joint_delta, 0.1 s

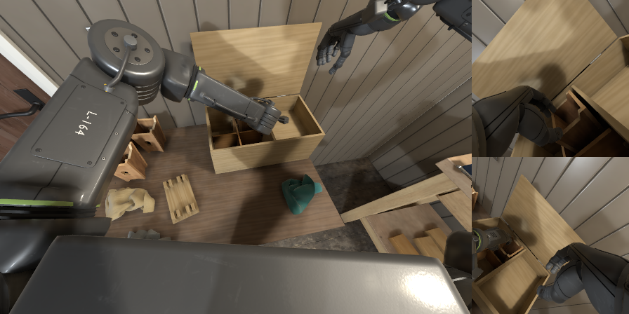R joints 113 56 -90 102 -89 72 -154, 543 -207 401, 0 0 -100, 92 40 0, 30, tips 13 18 104, 17 61 105, 4 61 105, -11 61 102, -23 63 92. L joints 104 1 -124 93 46 -80 121, 585 -27 192, 35 12 -93, -90 -21 -37, 26, tips 12 -20 104, 19 -59 105, 5 -59 106, -8 -34 56, -18 -33 50. Torso joints 755. Base. Head 3 57. Camera 124 1 611, 54 3 -84, 5 -100 0

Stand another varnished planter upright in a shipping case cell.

R499500499502498499502499t500500500m500500500r500500500l499500500 L558589491628502529502499t500499500i500500500m500500500r500500499l500500500 T502 B500500500
